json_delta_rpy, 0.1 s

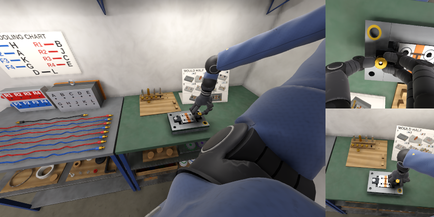R 341 -646 66, 0 0 -100, 53 85 0, 14, tips 0 -20 158, 15 17 160, -15 16 159. Base. Head -44 40. Camera 114 -68 608, 55 -52 -65, -69 -72 0

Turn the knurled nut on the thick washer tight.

{"arm": {"position": {"x": -0.6, "y": 0.0, "z": 0.1}, "rotation": {"roll": -0.1, "pitch": 0.1, "yaw": -9.8}, "grip": 0.00}}
